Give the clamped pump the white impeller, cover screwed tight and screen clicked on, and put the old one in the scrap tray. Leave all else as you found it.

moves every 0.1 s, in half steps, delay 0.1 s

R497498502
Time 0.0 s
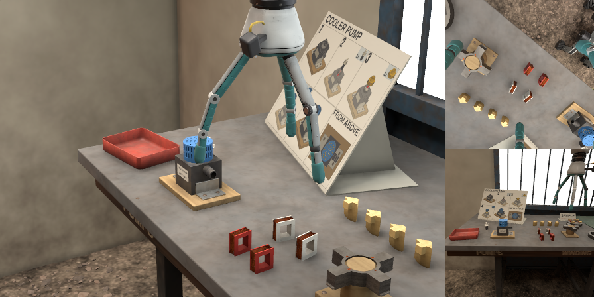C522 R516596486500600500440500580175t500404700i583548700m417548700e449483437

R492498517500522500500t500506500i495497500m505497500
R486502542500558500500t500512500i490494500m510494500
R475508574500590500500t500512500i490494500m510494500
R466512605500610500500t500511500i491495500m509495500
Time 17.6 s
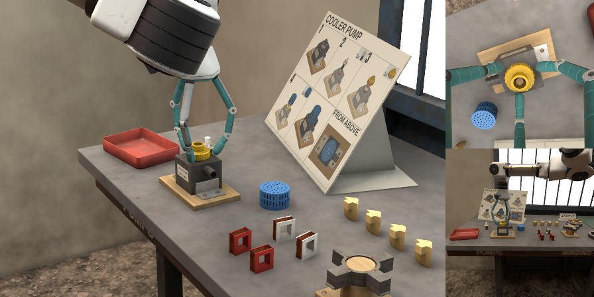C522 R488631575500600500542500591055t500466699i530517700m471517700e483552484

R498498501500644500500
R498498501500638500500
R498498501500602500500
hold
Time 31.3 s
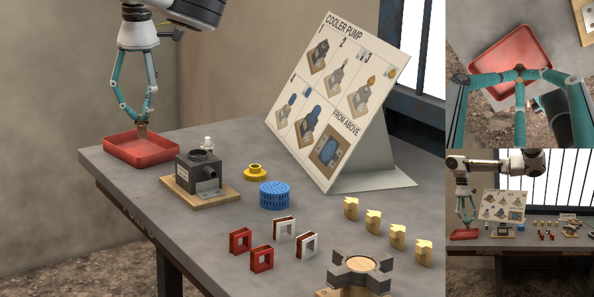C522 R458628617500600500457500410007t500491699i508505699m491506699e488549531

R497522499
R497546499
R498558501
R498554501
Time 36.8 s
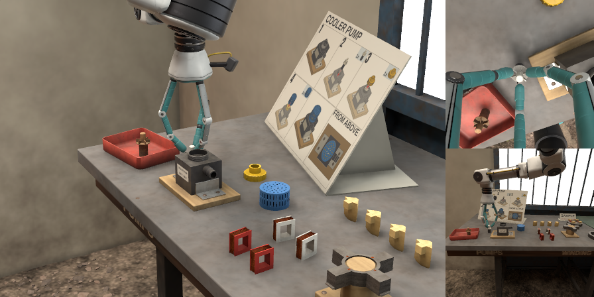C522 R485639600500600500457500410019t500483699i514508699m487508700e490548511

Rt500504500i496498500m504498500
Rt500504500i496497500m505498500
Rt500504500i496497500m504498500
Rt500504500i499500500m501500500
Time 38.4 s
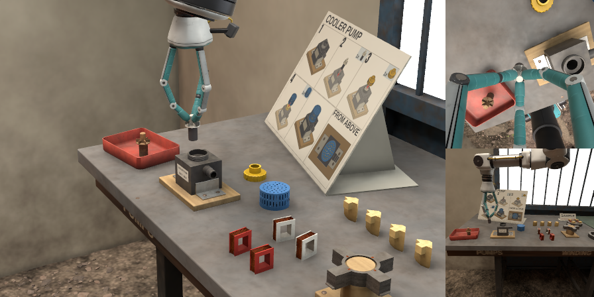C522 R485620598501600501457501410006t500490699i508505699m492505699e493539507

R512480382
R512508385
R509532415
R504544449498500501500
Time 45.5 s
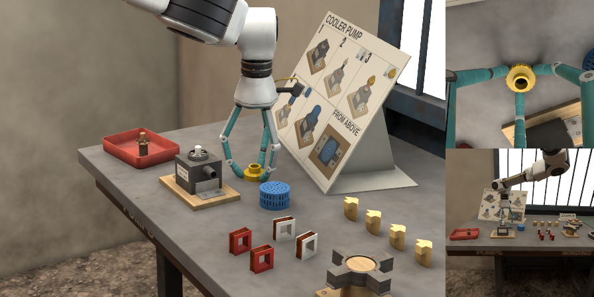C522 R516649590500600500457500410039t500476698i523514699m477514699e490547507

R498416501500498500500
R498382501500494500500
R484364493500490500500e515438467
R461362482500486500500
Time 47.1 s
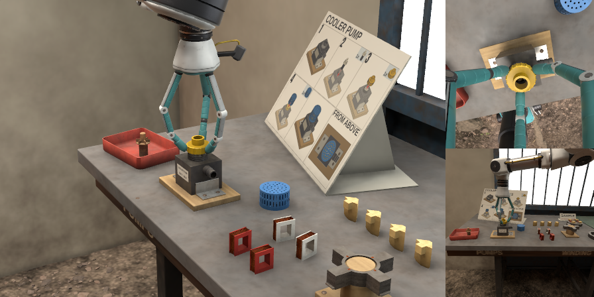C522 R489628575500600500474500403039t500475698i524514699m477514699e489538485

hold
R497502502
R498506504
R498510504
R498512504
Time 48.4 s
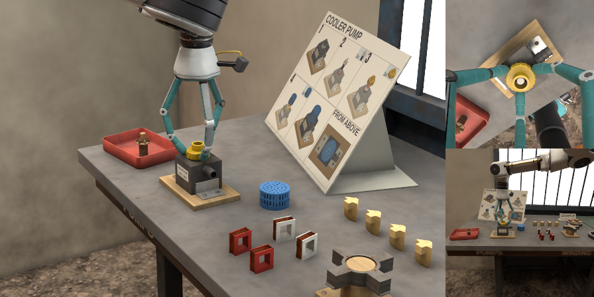C522 R489631575500600500430500429039t500475698i524513699m478514699e488540486

R497500499500642500500
R496498498500642500500
R495500499499644498500
R495498499499644498500i472486490m526483490e491516494
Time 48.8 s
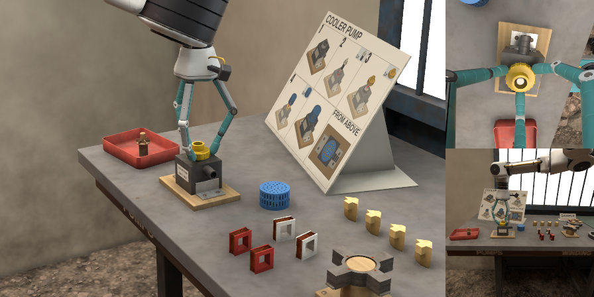C522 R489631575500600500400500497039t500475699i524513699m478514699e487544485

R496498500500644500500
R496498500500642500500
R496498500500642500500
R496498500500644500500
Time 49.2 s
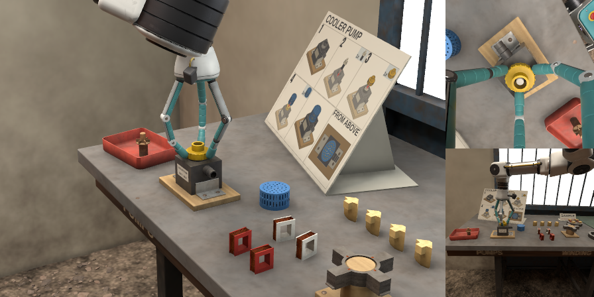C522 R489631575500600500432500574039t500474699i523513699m477513699e485547484

R496498500500644500500
R496498500500644500500e491516494
R497498502500644500500
R497498502500644500500m528485489
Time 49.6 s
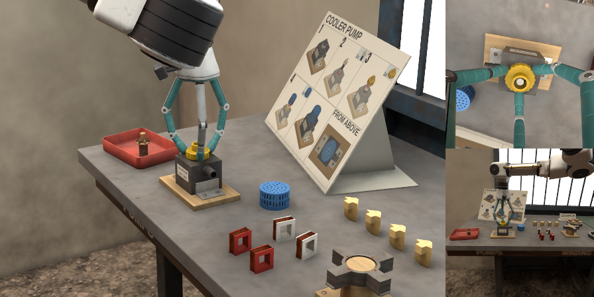C522 R489631575500600500493500600039t500475699i523514699m477513699e484550484

R497498502500642500500
R497498502500642500500
R497498502500642500500
R498498501499644498500e488522496
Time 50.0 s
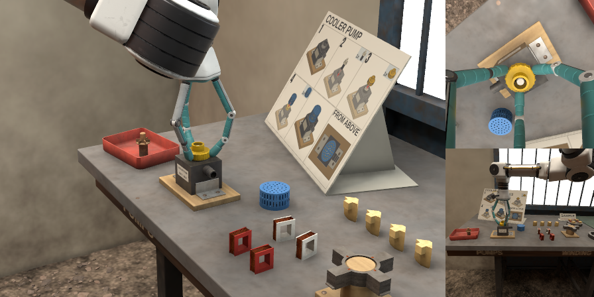C522 R489631575500600500564500577039t500475699i523513699m477513699e482553484

R498498501499644498500
R498498501499644498500
R498498501500644500500
R498498501500644500500
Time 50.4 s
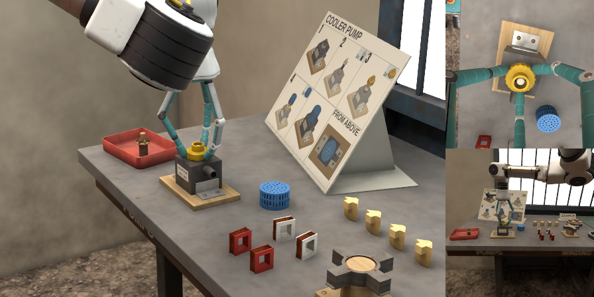C522 R488631575500600500599500511039t500475699i523513699m477513699e480558484

R498498501500644500500e484524496
R498498501500636500500
R498498501499600498500
R498498501499560498500
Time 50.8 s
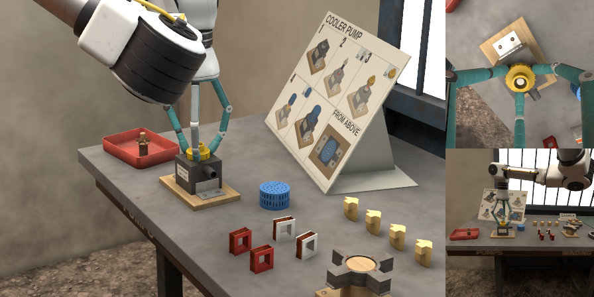C522 R488631575500600500579500439039t500475699i523513699m477513699e478562484

hold
hold
hold
hold
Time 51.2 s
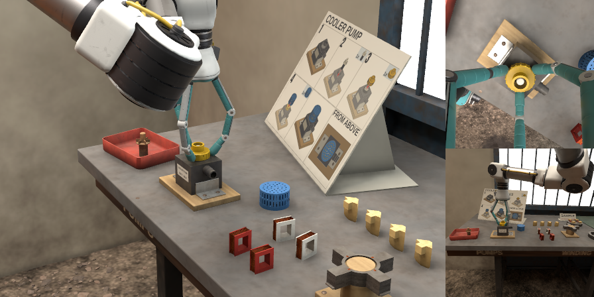C522 R488631575500600500561500421039t500475699i523513699m477513699e477564485

Rt500515496i479488493m521488493
Rt500505499i493496498m507496498
Rt500499500i501500500m499500500
Rt500499500i501501500m499501500
Rt500499500i501501500m499501500
R497498499500492500500t500498500i502501500m499501500
R497498499500456500500t500495500i504502500m497502500
R497498499500416500500t500494500m496502500
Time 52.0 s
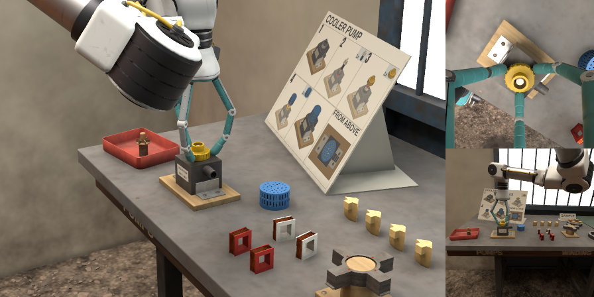C522 R489631575500600500562500422046t500471699i526515699m474514699e477563485

R497496499500382500500t500496500
R497496499500366500500
R496498500500360500500i500501501
R497498502500358500500m500501501e517464494
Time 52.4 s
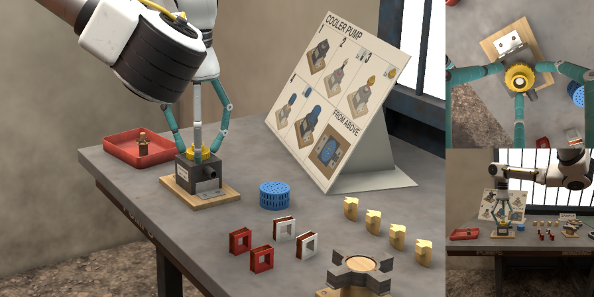C522 R489631575500600500592500462054t500466699i529516699m471516699e479561484

R497498502500358500500
R498498501500358500500
R497498499500358500500
R497498499498356501500
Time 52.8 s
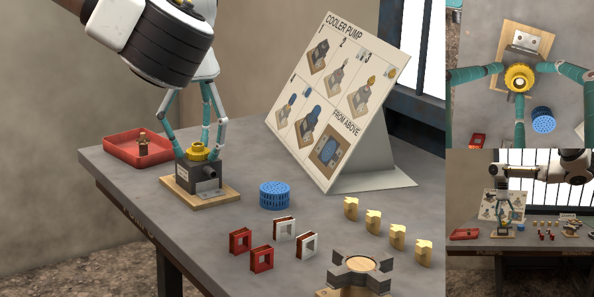C522 R489631575501600500593499536055t500466699i529517700m471517700e481556484

R497496499498356501500
R498496501500356500500
R497498499500356500500
R498498501500356500500
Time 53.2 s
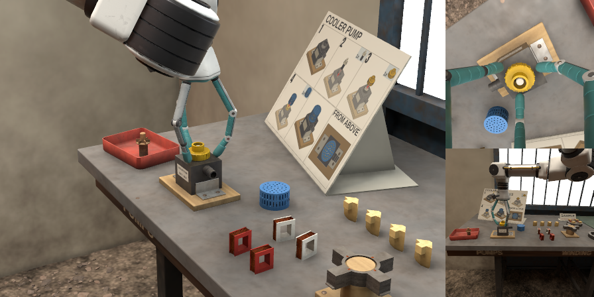C522 R489631575500600500542500591055t500466699i529517700m471517700e483552484

R496498500500356500500e512470497
R497496502500358500500
R497496502500358500500
R497498499500358500500
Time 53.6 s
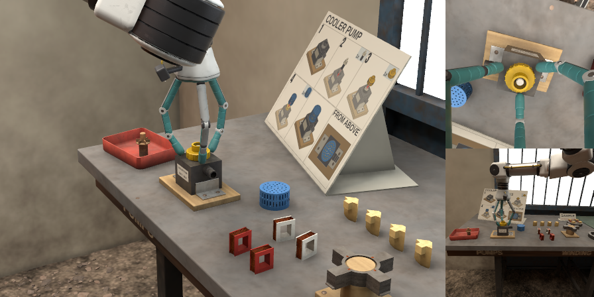C522 R489631575500600500458500591055t500466699i529517700m471517700e485547484

R497498499500356500500
R497498499500356500500
R498496501500356500500
R497498499499358498500
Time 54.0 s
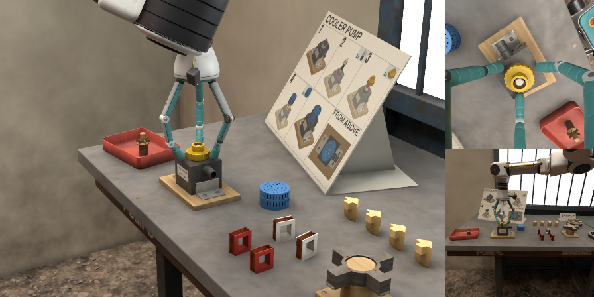C522 R489631575500600500411500545055t500466699i529517700m471517700e486545484

R498498501499358498500
R496498500500364500500e508476502
R497496502500398500500
hold
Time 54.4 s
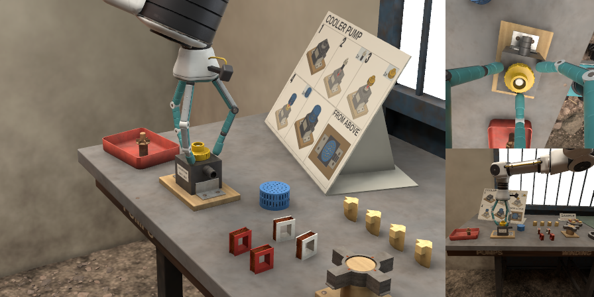C522 R489631575500600500404500471055t500466699i529517700m471517700e487543485

R497498499
hold
hold
hold
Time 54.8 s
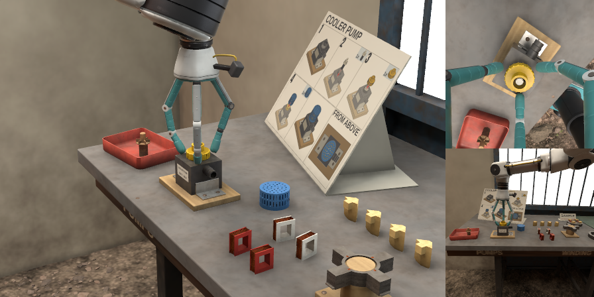C522 R489631575500600500415500448055t500466699i529517700m471517700e488541485

Rt500502501i497498500m503498500
Rt500507501i492495500m508495500
Rt500511501i490494500m510494500
Rt500506498i493496498m507496498
Rt500519494i476486491m525486491
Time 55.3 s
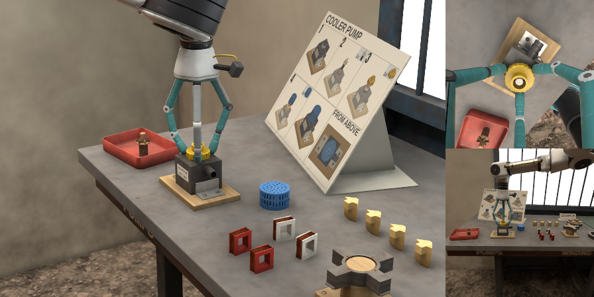C522 R489631575500600500415500448042t500472701i523514700m476514701e488541485

Rt500535486i456475478m544474478
R498496501500506500500t500545480i446468468m555468467
R497496502500540500500
R497496502500582500500t500543482m554467468
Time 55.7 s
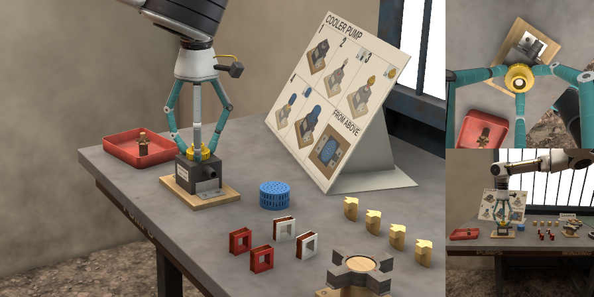C522 R489632575500600500414500448039t500474698i521513699m478514699e488541485

R496496500499616498500t500542482m553465468
R496496500499632498500i446469468m552465468
R496496500499638498500
R497496499502638499500
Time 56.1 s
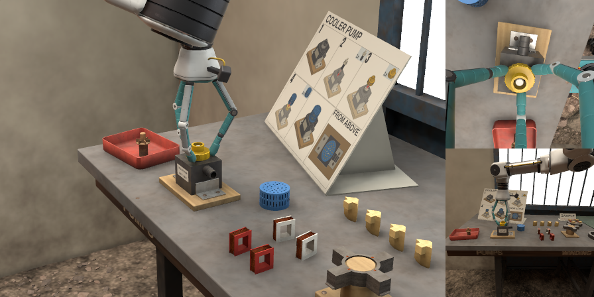C522 R489632575500600500400500496038t500474698i522513699m479515699e487544485

R497496499502640499500
R498494501499640498500e493512493
R498496501499640498500
R498496501499640498500m552464468
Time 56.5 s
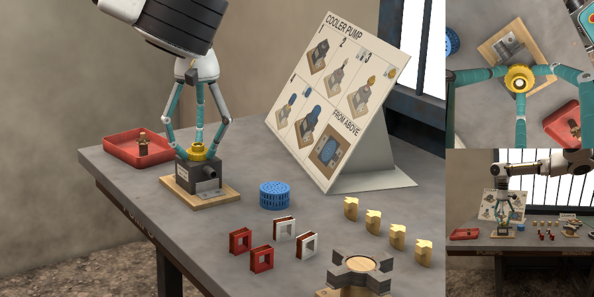C522 R489632575500600500430500571038t500475698i522513699m478515699e485547484

R498496501500640500500
R498496501500640500500
R498496501500642500500
R498496501499642498500
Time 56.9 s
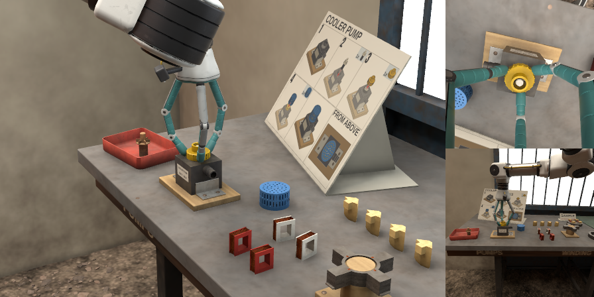C522 R489632575500600500488500599038t500474698i522513699m478515699e484550484

R497496499499642498500i446470468e491516496
R497496499499640498500
R497496499500640500500
R497496499500640500500
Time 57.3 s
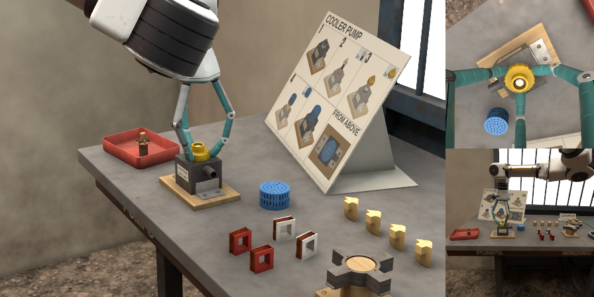C522 R489632575500600500559500580038t500474698i521513699m478514699e482553484

R497496499500640500500
R497496499500636500500
R497496499500614500500
R497494499500588500500e493510497
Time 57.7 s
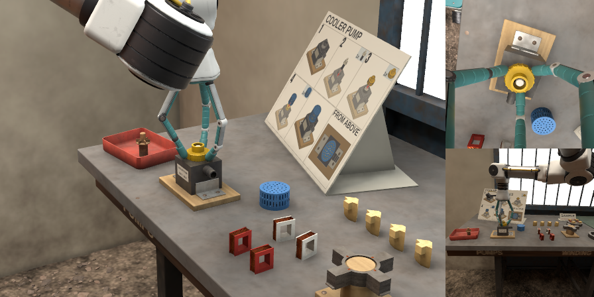C522 R489632575500600500598500519038t500474698i521514699m478514699e480557484

R497494499500566500500
R497494499500556500500t500542483m551463468
R497494499500552500500
R497494499500550500500
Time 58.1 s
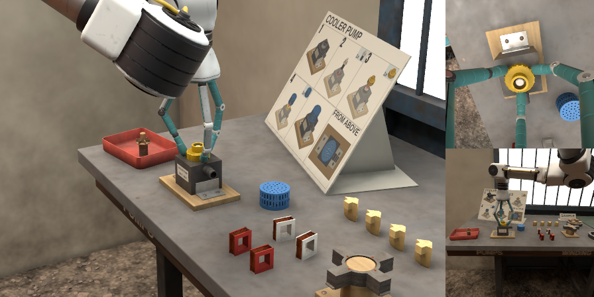C522 R489632575500600500596500473038t500474698i523512699m479514699e479560484

R498494501500542500500i444473468
R497494502500532500500
R497494502500524500500i443474468m549462469
R498494501500520500500
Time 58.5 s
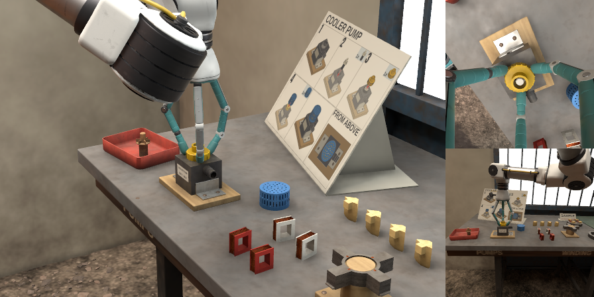C522 R489632575500600500589500455038t500474698i523511699m480515699e478561484

R498494501500518500500
R498494501500518500500i443475468m549461468
R498498501500498500500
Ri441477468m547460468
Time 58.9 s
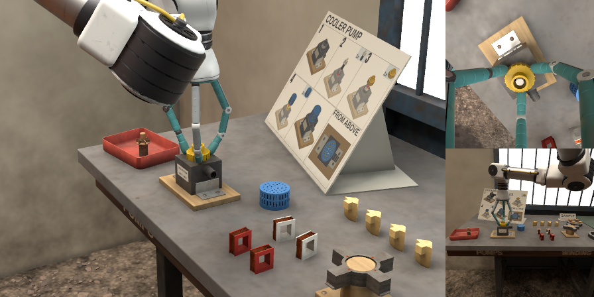C522 R489632575500600500584500446038t500474698i524510699m480515699e478562484

hold
hold
R497496499
Rt500532489i455479479m539468479
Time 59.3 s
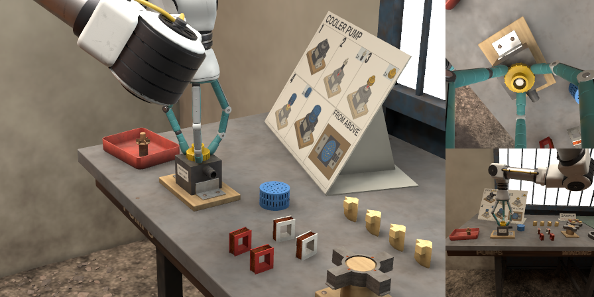C522 R489632575500600500587500450038t500474698i523512699m479514699e478562484

Rt500511497i483493495m514488495
Rt500499500i500501500m499500500
Rt500499500i501501500m499501500
Rt500499500i500501500m498501500
Rt500499500i501501500m498500500
R496494500t500495500i505504500m494502500
R497472499t500486501i511509500m489505500
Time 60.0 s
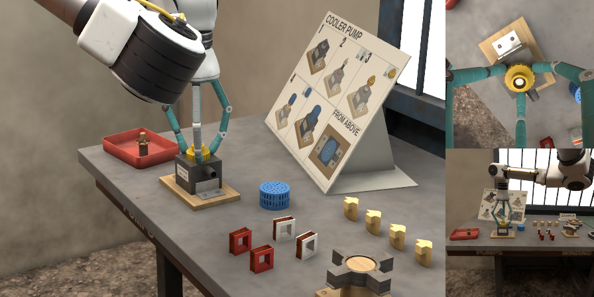C522 R489632575500600500586500449047t500470698i527513699m475516699e478561484

R503448498m489505500
R530432488t500493501m492503500
R562432474
R594450459
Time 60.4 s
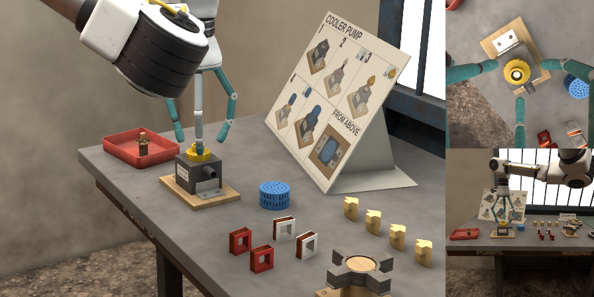C522 R492624573501600500586500449071t500458699i537521699m464521699e480558483

R615472451
R626492446
R626506446
R613536452
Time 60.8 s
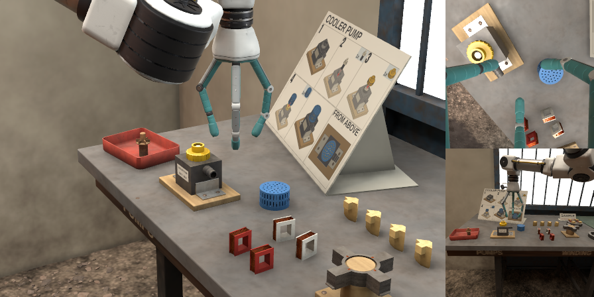C522 R511621566500600500586500449071t500458700i537521699m464521699e481552479

R593568460e499502498
R559588473
R531588486
R510564494
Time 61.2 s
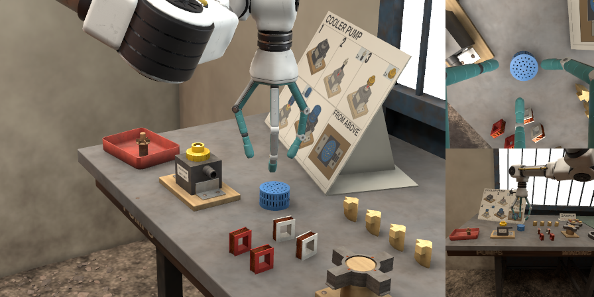C522 R523633561499600500586501449071t500458700i537521699m464521699e481554480

hold
hold
hold
hold
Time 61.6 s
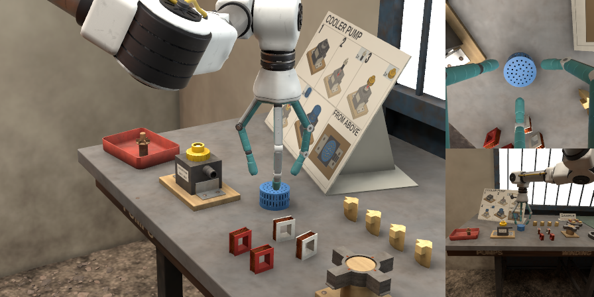C522 R524637560500600500586500449071t500458700i537521699m464521699e480555480

hold
R497518499
R497538499
R497554499
R500556500
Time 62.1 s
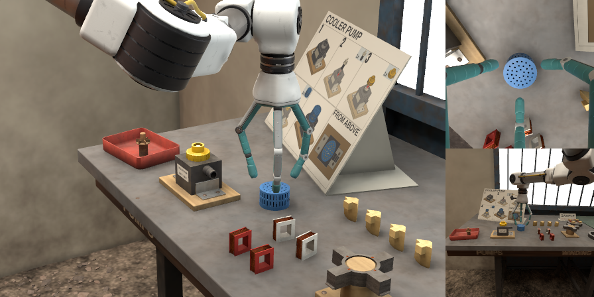C522 R524641560500600500586500449071t500458700i537521699m464521699e479557481

R500540500
R497524499
hold
hold
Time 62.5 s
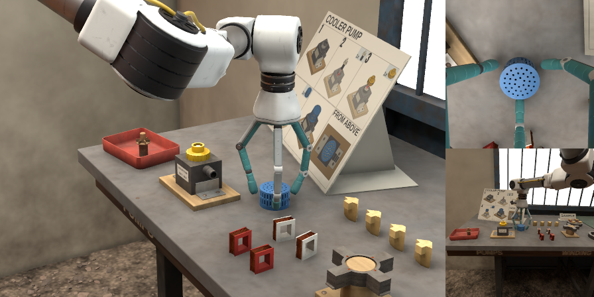C522 R524647560500600500586500449071t500458700i537521699m464521699e478559482

hold
hold
Rt500506500i495497500m504497500
Rt500511500i490495500m509494500
Rt500512500i490494500m510494500
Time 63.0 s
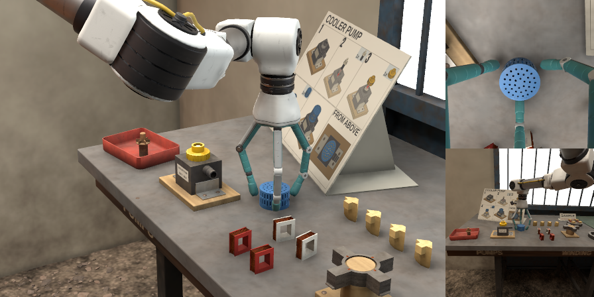C522 R524648560500600500586500449066t500461700i534520699m466520699e478559482

Rt500505500i491495500m510495500
Rt500512497i485491496m515492496
Rt500530490i464479486m536480486
Rt500545481i446469471m553469472
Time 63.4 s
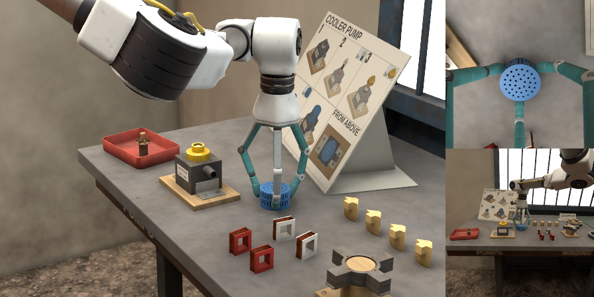C522 R524647560500600500586500449049t500470699i528516699m473516699e478559482

Rt500545482i445468470m554468471
R497482502t500542483i445467470m554467470
R497458502i445466470m554466470
R498422501t500541484
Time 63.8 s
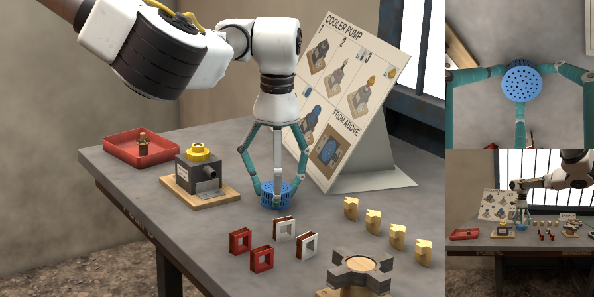C522 R524647560500600500586500449048t500472698i527517699m473517699e478559482

R497390499
R490370504e517450482
R476364507
R450378521
